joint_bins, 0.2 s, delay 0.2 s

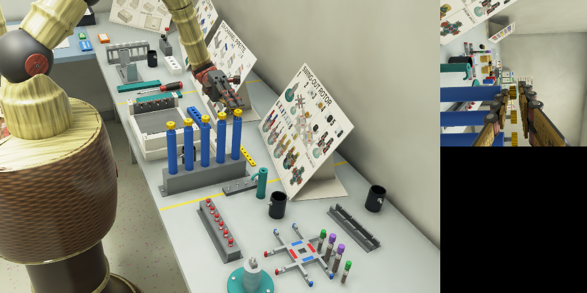R joints -26 51 28 78 -66 99 -111, 577 -13 240, 1 -100 0, 1 0 100, 18. Torso joints 340. Base. Camera 121 -1006 886, 31 75 -59, 93 -36 3

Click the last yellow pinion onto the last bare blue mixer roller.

128 128 128 128 128 128 128 17 128 128 128 128
